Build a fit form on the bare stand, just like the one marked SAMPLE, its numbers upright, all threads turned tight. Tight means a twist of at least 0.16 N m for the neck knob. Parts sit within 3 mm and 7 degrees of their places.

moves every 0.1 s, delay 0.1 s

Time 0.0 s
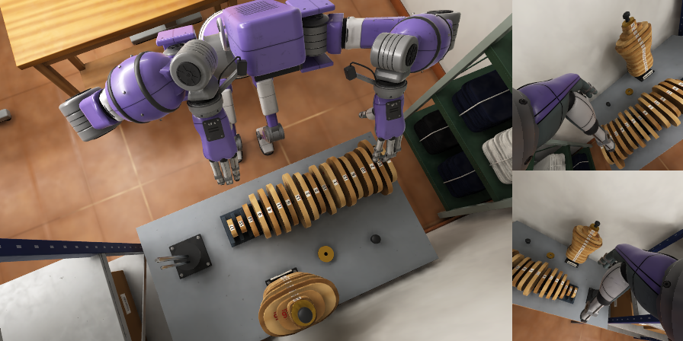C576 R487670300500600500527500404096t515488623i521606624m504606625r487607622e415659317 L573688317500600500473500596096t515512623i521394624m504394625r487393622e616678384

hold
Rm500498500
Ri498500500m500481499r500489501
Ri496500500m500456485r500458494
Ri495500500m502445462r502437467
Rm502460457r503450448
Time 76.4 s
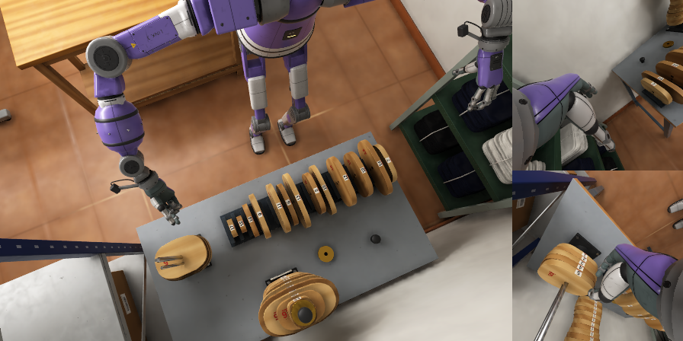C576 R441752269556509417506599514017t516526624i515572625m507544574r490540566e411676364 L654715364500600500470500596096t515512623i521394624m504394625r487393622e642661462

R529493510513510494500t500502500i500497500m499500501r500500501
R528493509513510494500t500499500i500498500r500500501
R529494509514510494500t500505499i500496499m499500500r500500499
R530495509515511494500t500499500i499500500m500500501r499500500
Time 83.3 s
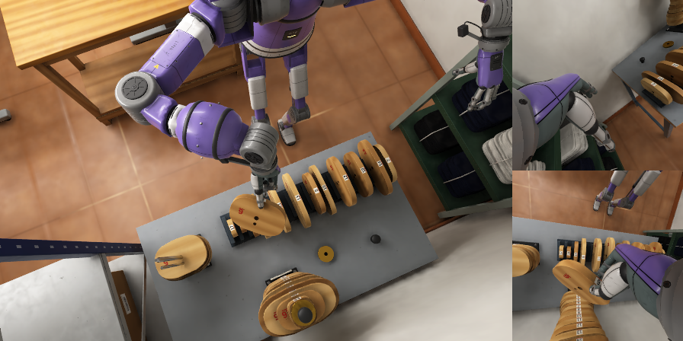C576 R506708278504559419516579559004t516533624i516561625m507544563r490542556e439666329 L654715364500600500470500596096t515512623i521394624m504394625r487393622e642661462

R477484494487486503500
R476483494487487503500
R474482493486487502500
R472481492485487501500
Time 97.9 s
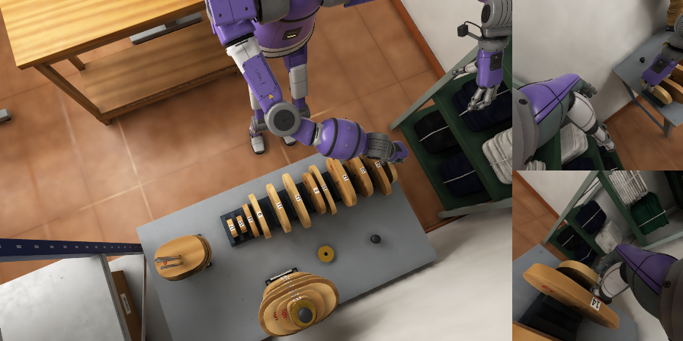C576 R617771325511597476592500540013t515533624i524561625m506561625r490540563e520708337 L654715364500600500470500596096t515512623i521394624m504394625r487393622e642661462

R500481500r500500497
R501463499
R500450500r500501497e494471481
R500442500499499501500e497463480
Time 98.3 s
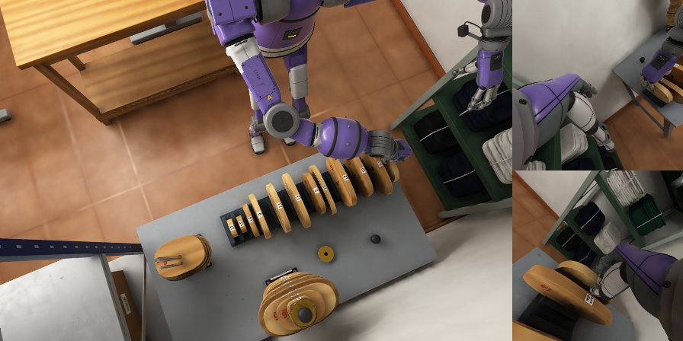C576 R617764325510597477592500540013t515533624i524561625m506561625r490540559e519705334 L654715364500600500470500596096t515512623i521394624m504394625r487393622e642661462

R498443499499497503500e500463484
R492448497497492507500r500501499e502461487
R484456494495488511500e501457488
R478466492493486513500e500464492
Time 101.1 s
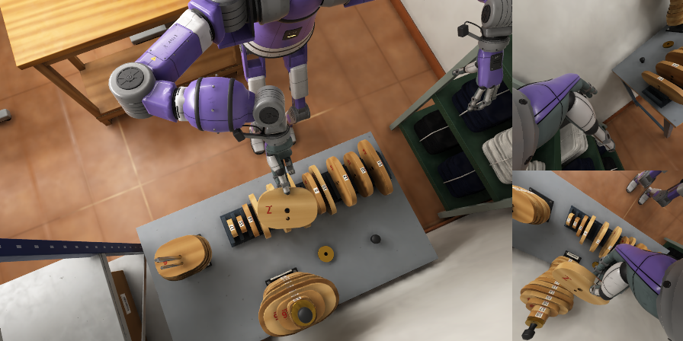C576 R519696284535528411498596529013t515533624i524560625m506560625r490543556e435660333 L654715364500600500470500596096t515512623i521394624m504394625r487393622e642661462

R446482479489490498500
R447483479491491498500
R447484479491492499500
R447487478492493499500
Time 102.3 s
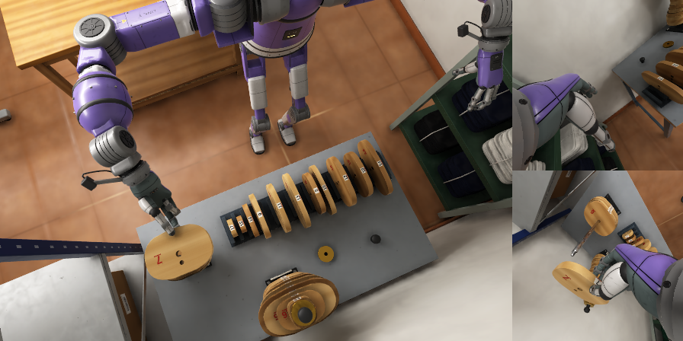C576 R454684256562498422501600498013t515533624i524560625m506560625r490543556e409669367 L654715364500600500470500596096t515512623i521394624m504394625r487393622e642661462

R472507488
R486504494
hold
hold
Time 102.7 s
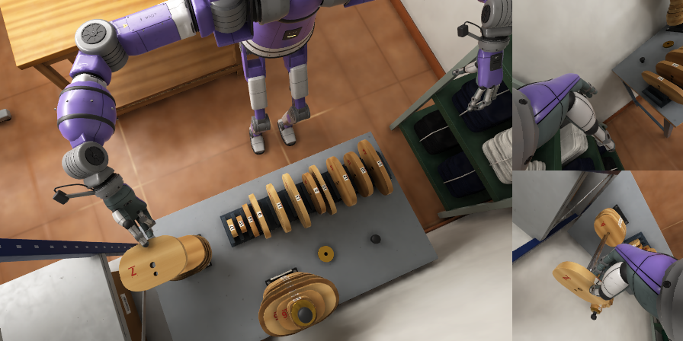C576 R441688251563496422501600496013t515533624i524560625m506560625r490543556e410669364 L654715364500600500470500596096t515512623i521394624m504394625r487393622e642661462

hold
R498503504501501500500
R497507508
R498512507501500500500
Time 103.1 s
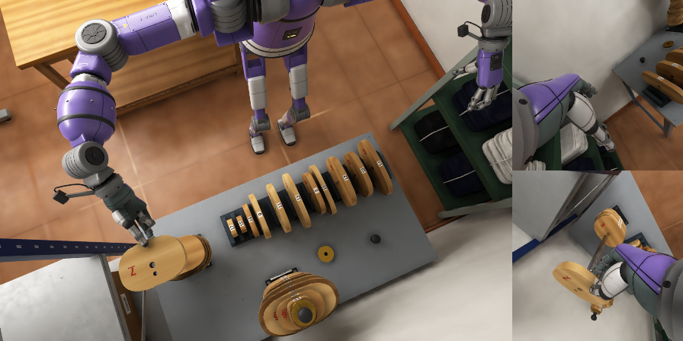C576 R441688251562497422501600497013t515533624i524560625m506560625r490543556e410669365 L654715364500600500470500596096t515512623i521394624m504394625r487393622e642661462

R499515503
R500517500
R500517500
R500517500
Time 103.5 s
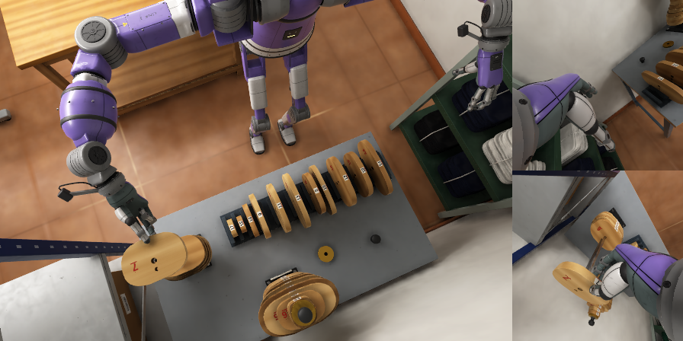C576 R440694253562498422501600498013t515533624i524560625m506560625r490543556e410669366 L654715364500600500470500596096t515512623i521394624m504394625r487393622e642661462

R500516500t502519493i498490497m500492497
R500513500t501507498i499497499m500497499
R500510500t500499500i500501500m500501500
R500506500t500499500i500501500
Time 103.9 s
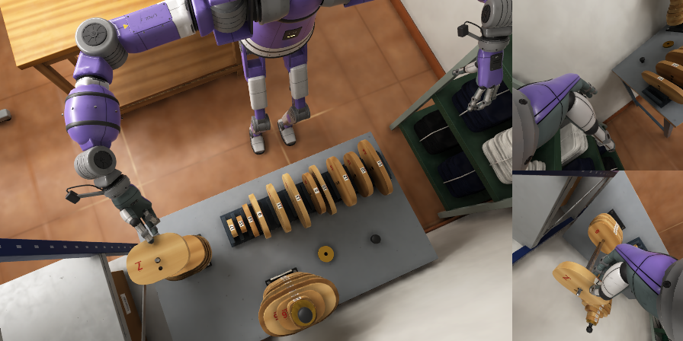C576 R440701253562498422501600498014t516533624i524561625m507561625r490543556e410670366 L654715364500600500470500596096t515512623i521394624m504394625r487393622e642661462

Rt500499500i500502500m500502500
Rt500498500i500502500m500502500
Rt500494500i500505500m500506500r500499502
Rt500490500i500510500m500511500r500499505
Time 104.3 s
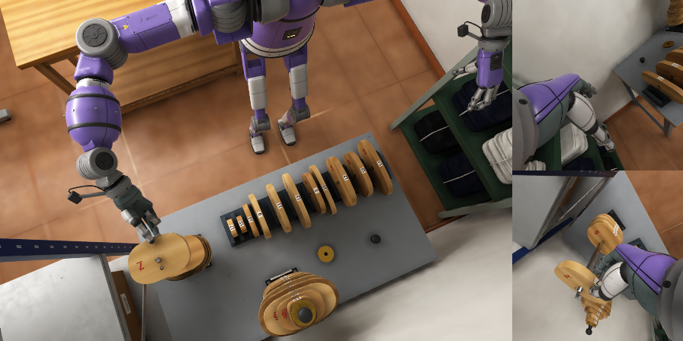C576 R440702253562497422501600498018t515531624i524564626m506563625r490543556e410670366 L654715364500600500470500596096t515512623i521394624m504394625r487393622e642661462

Rt500492500i500511499r500497506
R500506500t500496500i500508499m500505500r500498506
R500517500501500500500r500499505
R500532500i500498501m500499500r500500504
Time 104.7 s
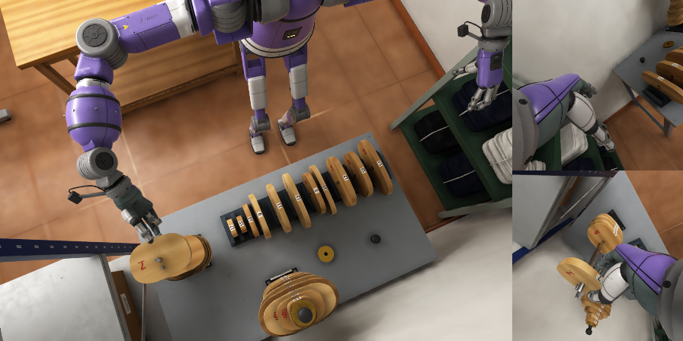C576 R440703253562497422501600498039t515521624i524576625m507574625r490540562e410670366 L654715364500600500470500596096t515512623i521394624m504394625r487393622e642661462

R500544500502500501500i500496501m500498500
R500552500
R500553500
R500553500
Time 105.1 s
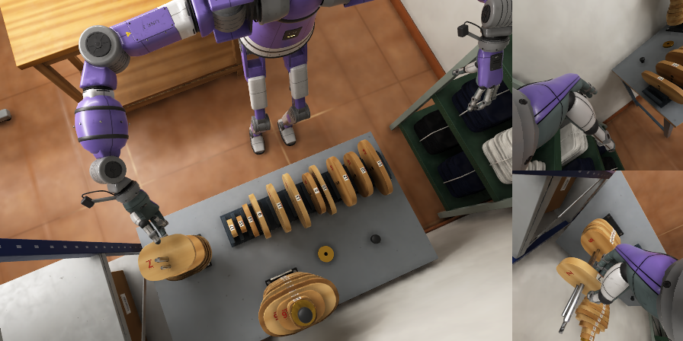C576 R440719253563500422500600500037t515521624i524574626m506573625r490540566e411672362 L654715364500600500470500596096t515512623i521394624m504394625r487393622e642661462

R499547500
R500538501
R500527501
R499517503
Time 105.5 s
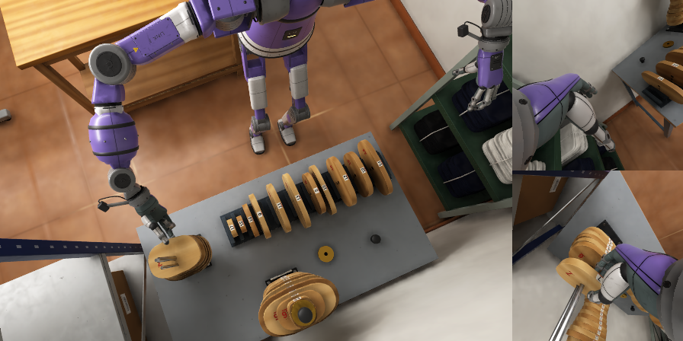C576 R440739253562500422500600500037t515521624i524573626m507573625r490540566e415677356 L654715364500600500470500596096t515512623i521394624m504394625r487393622e642661462

R497511506
R496510509
R496509510m500504501
R496505511m500501500
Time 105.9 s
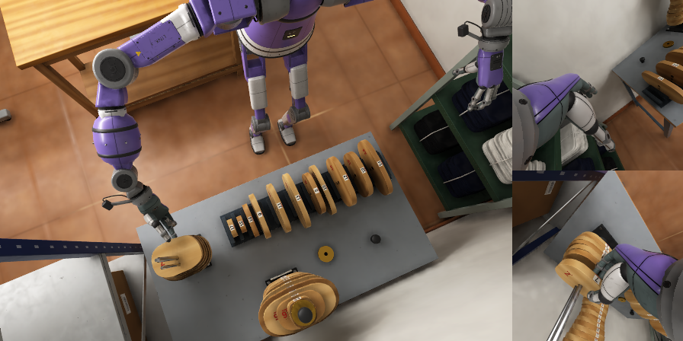C576 R439745255562500422500600500036t515521624i524573626m506572625r490540566e415679356 L655715364500600500470500596096t515512623i521394624m504394625r487393622e642661462

R495503513
R495500516501501500500m500499500
R494497521503502499500
R502496525506505498500t500505500i500494500m500495500
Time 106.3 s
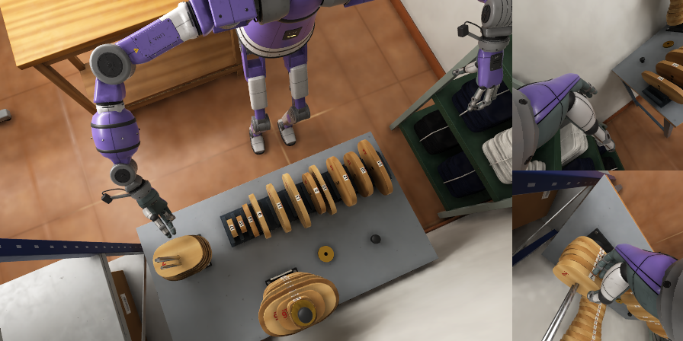C576 R437746260562500421500600500037t515521624i524573626m506573625r490540566e413678360 L654715364500600500470500596096t515512623i521394624m504394625r487393622e642661462

R518497528511508496500m500495500
R531498525513509494500t500503499i500498499m500498499
R533499517512509494500t500510497i499495498m500495498r500500499
R532501512512509495500t500502500i500498500m500498500r500501500
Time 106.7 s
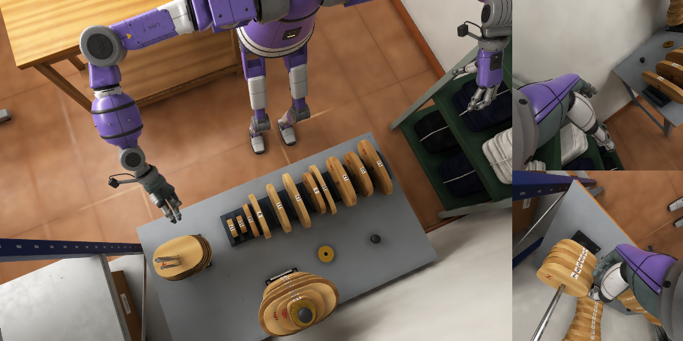C576 R442745271554508416506599513027t515526624i524568625m506568625r490540566e409672368 L654715364500600500470500596096t515512623i521394624m504394625r487393622e642661462

R531501509511508495500t500509498i499494499m500495499r500500498
R530500509511508495500t501515496i499491498m499492498r500500497
R531500510512509495500t500496501i500502501m500502501r500500501
R535500510513510495500
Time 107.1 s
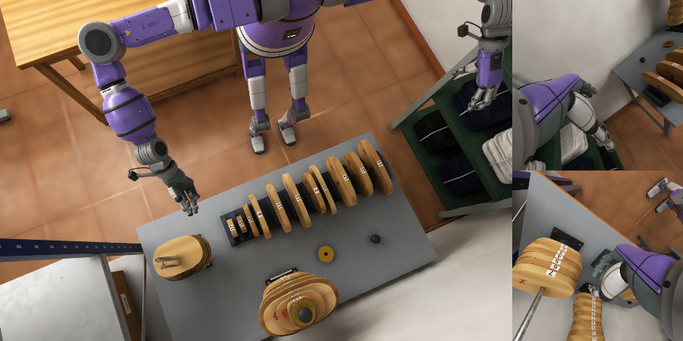C576 R455746276545518413515595527011t516536622i523561624m506562624r490540564e409671368 L654715364500600500470500596096t515512623i521394624m504394625r487393622e642661462

R538500510514511495500
R540500509515512494500
R540499509516513494500
R540499509516512493500
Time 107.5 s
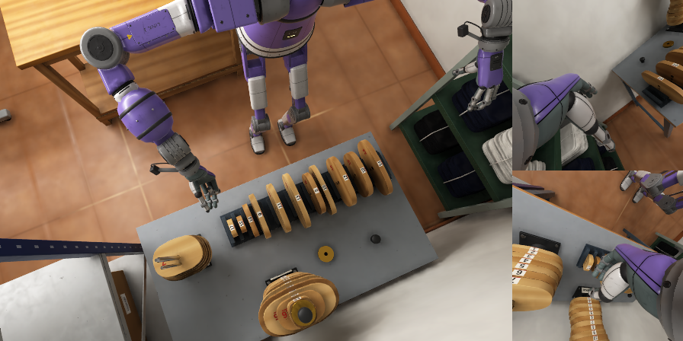C576 R469746280534533412526587542024t515527624i523566626m506567625r490540566e411674364 L654715364500600500470500596096t515512623i521394624m504394625r487393622e642661462

R540498509515512493500
R541499509516512493500
R539499508515512494500e516512475
R541499508516512494500
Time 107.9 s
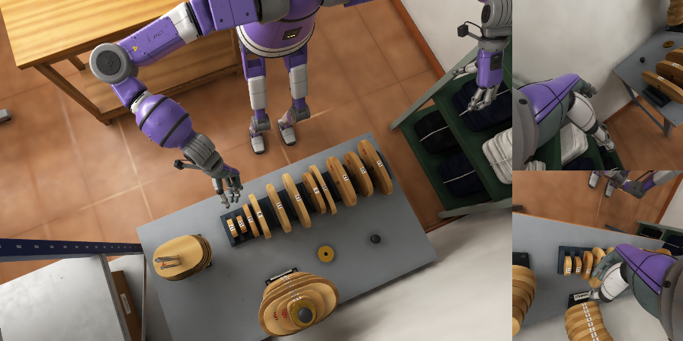C576 R485746284522549416542573554025t515527624i523566626m506567625r490540566e415680356 L654715364500600500470500596096t515512623i521394624m504394625r487393622e642661462

R540498507516512494500
R539499507515511493500
R539499507515511493500
R539498507515512493500
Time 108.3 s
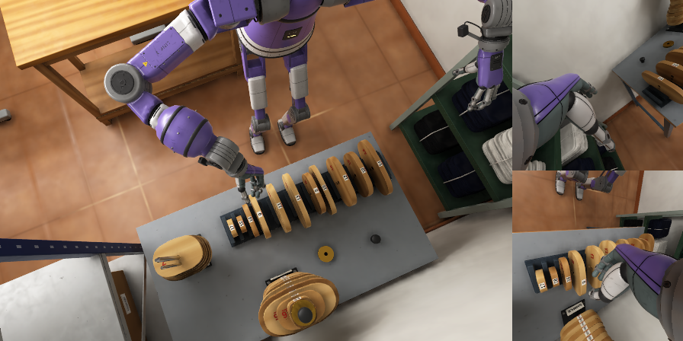C576 R502747288514566426557556560025t515527624i523566626m506567625r490540566e423685346 L654715364500600500470500596096t515512623i521394624m504394625r487393622e642661462

R540498507515512494500
R541499507515511494500e526509478
R540499507515511494500
R541500507516512493500
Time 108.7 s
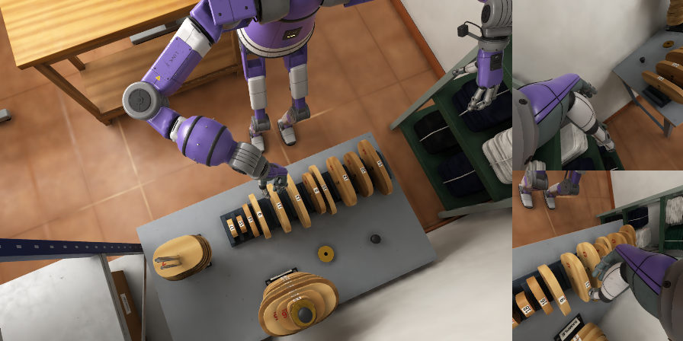C576 R518746292509579440571537560025t515527624i523566626m506567625r490540566e434690337 L654715364500600500470500596096t515512623i521394624m504394625r487393622e642661462

R542501507516512493500
R542502507515511493500
R543503507515511494500
R543507506515511494500
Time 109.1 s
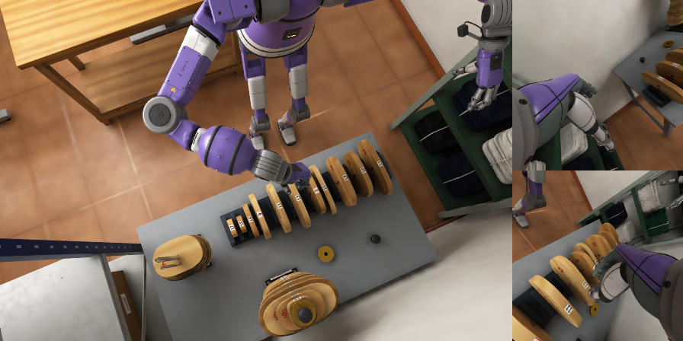C576 R535747295508590458583518553025t515527624i523566626m506567625r490540566e446694330 L654715364500600500470500596096t515512623i521394624m504394625r487393622e642661462

R540511505513511494500
R530515503510508495500
R517516501505505497500
R507511500502502499500
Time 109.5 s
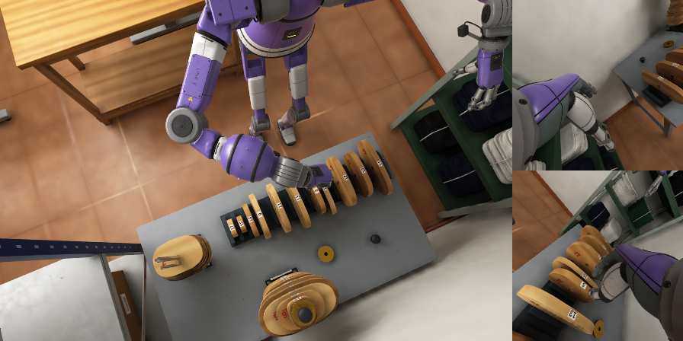C576 R551752298510596475591502542025t515527624i523566626m506567625r490540566e458701327 L655715364500600500470500596096t515512623i521394624m504394625r487393622e642661462

R502505500
hold
hold
R500508500
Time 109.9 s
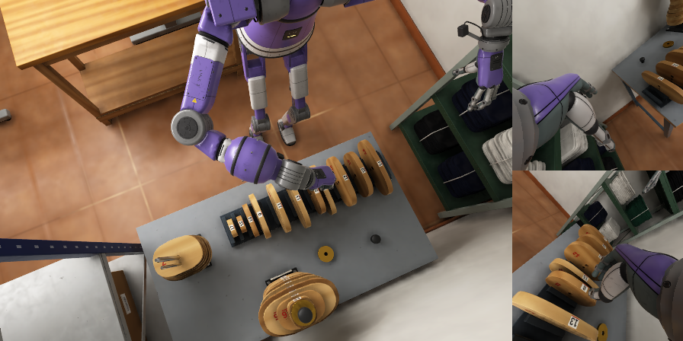C576 R553754299510597476592500540025t515527624i523566626m506567625r490540566e460702327 L654715364500600500470500596096t515512623i521394624m504394625r487393622e642661462

R500516499
R501520499
R501519498t500503500i500496500m500497500e504505501
R501519498t500505500i500494500m500495500
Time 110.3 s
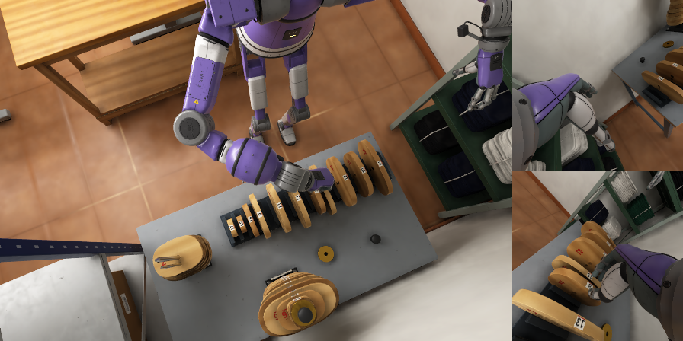C576 R553761298510597477591500540025t515527624i523566626m506567625r490540566e461705328 L654715364500600500470500596096t515512623i521394624m504394625r487393622e642661462

R501518497i500493500m500494500
R501517498t500504500i500493499m500494499
R501515498t500499500i500499499m500494499
R501511498t500505499i500496499m500498499
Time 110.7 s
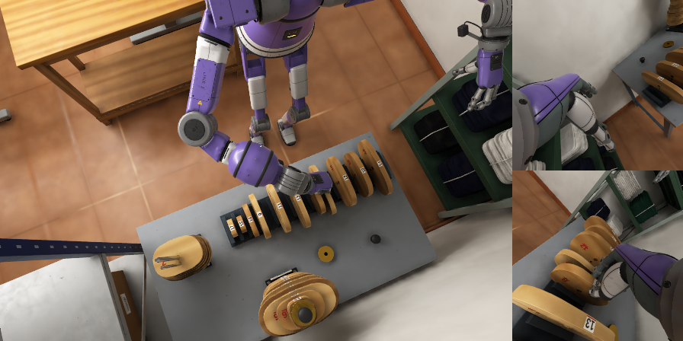C576 R553768297510597476591500540016t515530625i524560626m506560625r490540566e463707328 L654715364500600500470500596096t515512623i521394624m504394625r487393622e642661462

R501508498t501516495i499493498m500496498r500500498
Rt503525491i498488496m499492496r500500497
R500503500t503526490i497487495m499490495
R500502500500500500500i497486495r500500497
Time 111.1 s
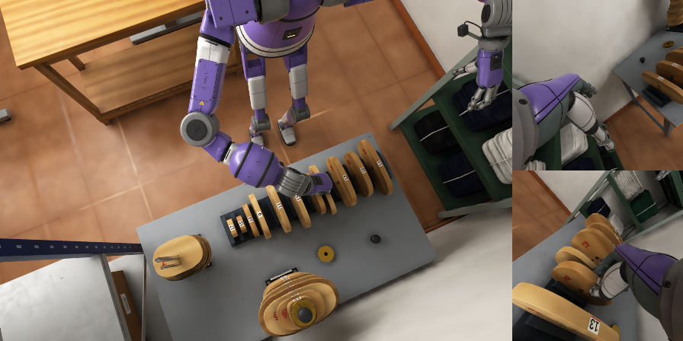C576 R554770297510597476591500540013t515532624i524559626m506560625r490541563e464708329 L654715364500600500470500596096t515512623i521394624m504394625r487393622e642661462

R500501500m499489496r500500497
R500493500
R500481500r500501497
R500463499
R500450499
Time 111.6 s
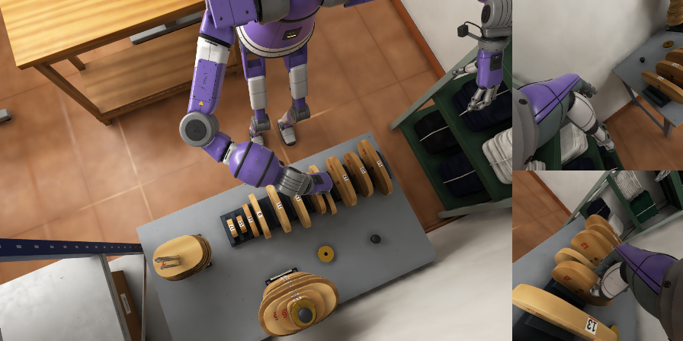C576 R554767297510597476591500541013t515532624i523559626m505559625r490541560e464707328 L654715364500600500470500596096t515512623i521394624m504394625r487393622e642661462

R500444500r500501497
R500443500499498502500
R498452500497493506500
R495461498495488511500
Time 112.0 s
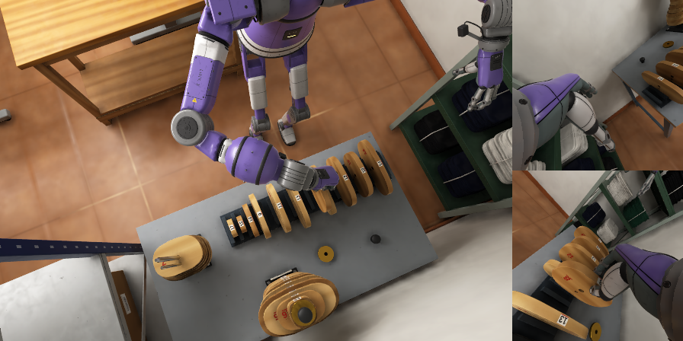C576 R554746297510597476591501541013t515532624i523559626m505559625r490542557e461698325 L654715364500600500470500596096t515512623i521394624m504394625r487393622e642661462

R492472498494486513500
R490478496493486513500
R488482496492486512500
R486483496491486511500
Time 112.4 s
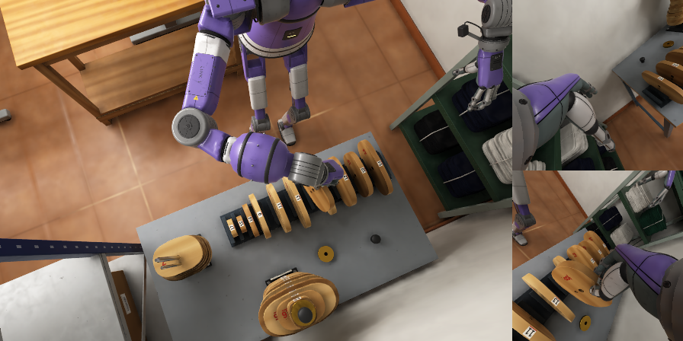C576 R550732295499595468580520556013t515532624i523559626m505559625r490542556e465689320 L655715364500600500470500596096t515512623i521394624m504394625r487393622e642661462

R484483496491486511500e501479496
R482482495490486511500
R481483494490487510500
R480484494490487510500
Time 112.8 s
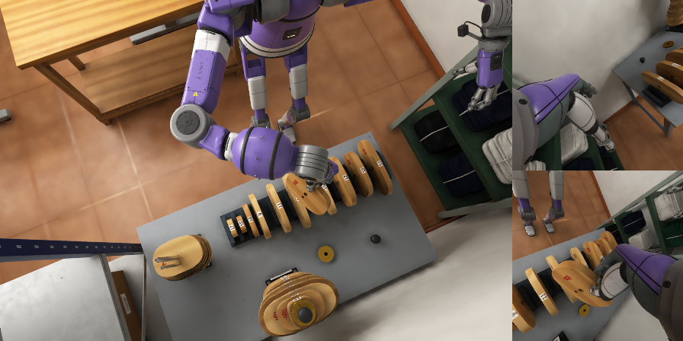C576 R544725293493589454563539567013t515532624i523559626m505559625r490542556e466680319 L654715364500600500470500596096t515512623i521394624m504394625r487393622e642661462

R479484493489486509500
R478484493488486509500
R477485494488486508500
R476485494487486507500
